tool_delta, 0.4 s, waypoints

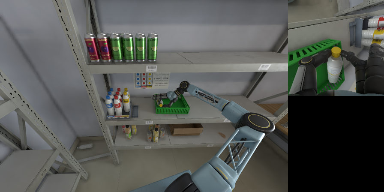R 174 614 760, -67 74 3, -72 -67 20, 22, tips 0 -24 175, 30 109 169, 0 22 177, -30 109 169. Base. Head -15 34. Camera 1651, 0 56 83, 100 0 0

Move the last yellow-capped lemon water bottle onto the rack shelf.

R494529463485495527485t500527487i500500500m500458477r500498501 B500500500
